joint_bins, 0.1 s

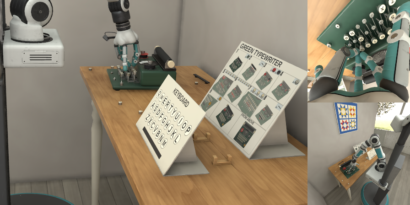R joints -27 17 131 -23 21 53, 470 173 94, 25 -2 -97, 96 -9 26, 5, tips 0 -10 146, 109 -35 133, 7 8 147, -7 9 147, -113 -37 129. Torso joints 669. Base. Camera 26 -1667 580, 27 90 -33, 96 -27 7

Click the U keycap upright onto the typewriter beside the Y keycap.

126 130 127 121 128 139 7 128 128 128 128 128 128 128 128 128 128 128 128 128 128 128 128 128 128 128
